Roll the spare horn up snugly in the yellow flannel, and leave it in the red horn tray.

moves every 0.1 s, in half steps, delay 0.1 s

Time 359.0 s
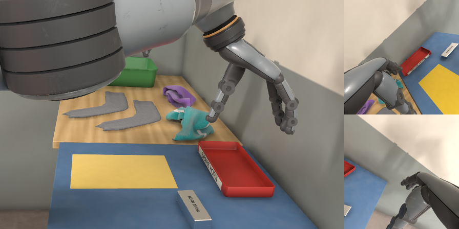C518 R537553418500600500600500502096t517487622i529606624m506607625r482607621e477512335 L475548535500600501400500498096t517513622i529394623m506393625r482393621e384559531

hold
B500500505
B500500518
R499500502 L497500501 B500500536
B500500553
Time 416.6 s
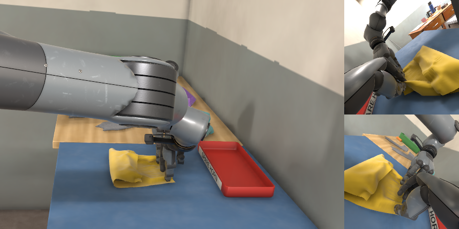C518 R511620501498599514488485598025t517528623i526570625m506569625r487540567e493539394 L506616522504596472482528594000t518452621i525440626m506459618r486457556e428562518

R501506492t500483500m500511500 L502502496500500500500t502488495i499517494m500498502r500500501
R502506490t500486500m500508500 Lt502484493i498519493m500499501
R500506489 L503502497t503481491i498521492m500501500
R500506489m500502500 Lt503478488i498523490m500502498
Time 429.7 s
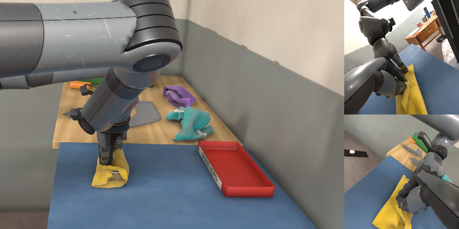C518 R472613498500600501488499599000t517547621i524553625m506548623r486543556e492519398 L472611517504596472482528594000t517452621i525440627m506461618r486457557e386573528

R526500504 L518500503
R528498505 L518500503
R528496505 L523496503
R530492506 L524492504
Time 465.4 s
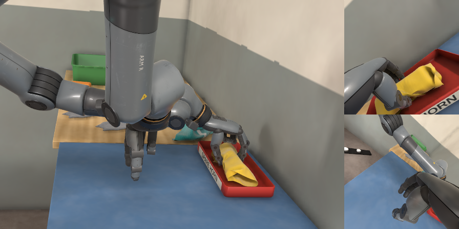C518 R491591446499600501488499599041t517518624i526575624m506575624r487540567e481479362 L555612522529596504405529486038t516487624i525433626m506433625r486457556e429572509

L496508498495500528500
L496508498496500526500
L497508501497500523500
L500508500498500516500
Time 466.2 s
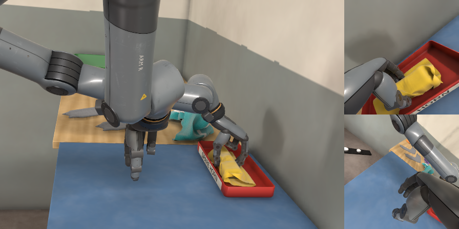C518 R491591446499600501488499599041t517518624i526575624m506575624r487540567e481479362 L554615521500600500401500485038t516487624i525433626m506433625r486457556e441561504

hold
L498500499t503469493i499515495m500513495r500500501
L498498499t502481497i500504498m500503498r500501505
L497498501t501494500i501492499m500492500r500502508
L498496499t501500500i501489499m500489500r500500507
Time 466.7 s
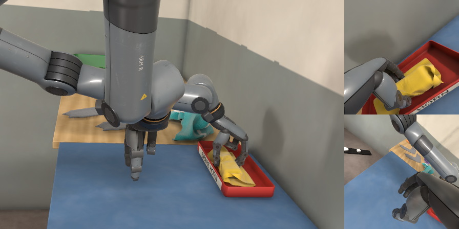C518 R491591446499600501488499599041t517518624i526575624m506575624r487540567e481479362 L554615521500600500401500485039t516486623i526430625m506430625r487458559e441561504

L498496499i501490499m500490499r500501505
L496498498m500494500r500501503
L496498500500500504500i500499500m500499500r500501502
L497496501500500506500
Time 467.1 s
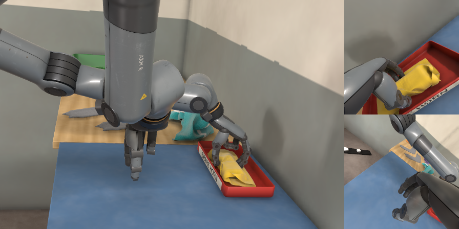C518 R491591446499600501488499599041t517518624i526575624m506575624r487540567e481479362 L553615521500600500401500485050t517486624i527419624m506419625r487460566e440562505

L503494499500500506500
L503496499498500506500
L501496498498500504500
hold
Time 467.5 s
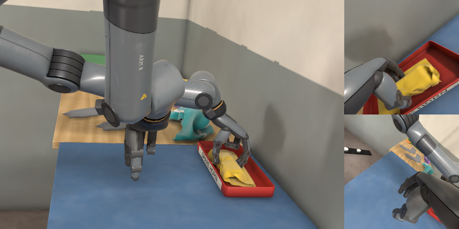C518 R491591446499600501488499599041t517518624i526575624m506575624r487540567e481479362 L553614521495600499401495485050t517486624i527420624m506420625r487460567e443559503

L500498500
hold
Lt500497500i500503500m500503500
L504500502499500502500t500494500i500505500m500505500
L506502502500500506500m500505500
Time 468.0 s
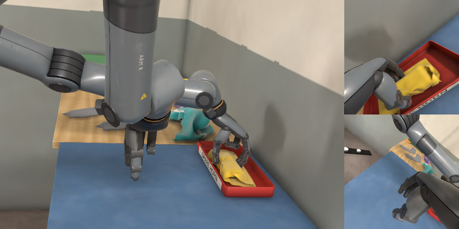C518 R491591446499600501488499599041t517518624i526575624m506575624r487540567e481479362 L553614521495600499401495485048t517486624i526421624m506421625r487460567e443559503

L504500500t500495500i500505500m500505500
Lt500496500i500504500m500505500
Li500505500m500505500
Lt500498500m500506500
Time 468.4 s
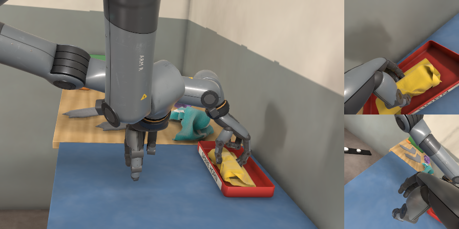C518 R491591446499600501488499599041t517518624i526575624m506575624r487540567e481479362 L554614521492600499401492485040t516482624i526426625m506426625r487460567e446556500

L500500500t500499500i500505500m500507499
L500500500i499506500m500507499
Li499506500m500502499
L500496500i499507499
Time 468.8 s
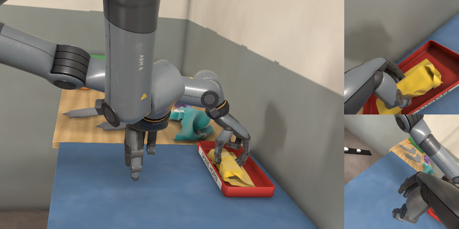C518 R491591446499600501488499599041t517518624i526575624m506575624r487540567e481479362 L554614521492600499401492485040t516486624i526429625m506429626r487460567e446556500

L500482500t501496499i499508499m500501499
L498464499501500498500t501487498i499507498m500506498r500500499
L494448500501500492500t502477496i499511497m500511497r500500497
L489438500502500484500t502472493i499512496m500514495
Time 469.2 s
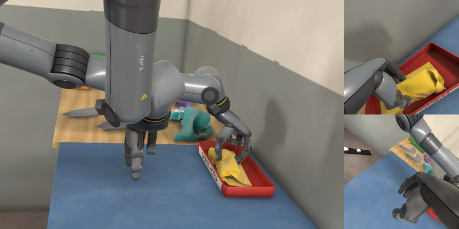C518 R491591446499600501488499599041t517518624i526575624m506575624r487540567e481479362 L554610521493600499401493485032t517482623i525435625m506432624r487460566e445556502

L481428499503498477500t502479494i499511497m500511496r500500497
L469424496504498476500t499509503i500495502m500496503r500500503
L472444495502500486500t499511505i500496503m500497504
L486478497t499507504m500499503r500500503
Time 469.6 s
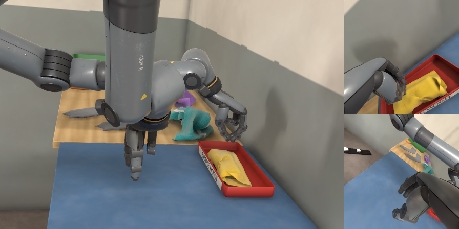C518 R491591446499600501488499599041t517518624i526575624m506575624r487540567e481479362 L550595521508600502402508484000t518460619i524444622m506444621r487460564e433563513

Lt500499502i500502501m500503501
L503502497t500496500i500504500m500504500
R501500498 Lt500495500i500505500m500504500
Lt500495500i500505500m500505500
